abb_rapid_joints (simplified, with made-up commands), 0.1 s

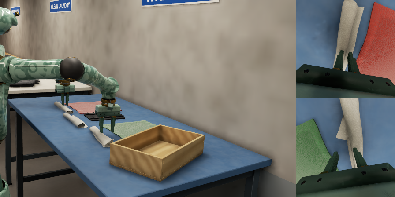R joints 112 45 -120 86 -103 81 -70, 554 -305 38, -1 0 -100, -99 11 1, 44. L joints 80 49 -72 88 112 -111 -17, 552 304 38, 1 -1 -100, 100 -1 1, 14. Torso joints 260. Base. Camera -99 -1630 496, 54 82 -20, 84 -54 6
T_ROB_R: MoveAbsJ [111.6,45.3,-120.0,86.3,-103.0,81.5,-70.3], v10, fine, tool0;
T_ROB_R: g_MoveTo 44.0;
T_ROB_L: MoveAbsJ [79.9,48.6,-71.8,88.3,112.1,-110.9,-17.0], v10, fine, tool0;
T_ROB_L: g_MoveTo 13.8;
Set_torso [260.2];
Set_base [0.0,0.0,0.0];

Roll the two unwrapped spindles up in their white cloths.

T_ROB_R: MoveAbsJ [110.8,44.5,-119.8,84.7,-103.0,80.8,-70.7], v80, fine, tool0;
T_ROB_R: g_MoveTo 43.9;
T_ROB_L: MoveAbsJ [79.9,48.5,-71.8,88.2,112.0,-110.9,-17.1], v10, fine, tool0;
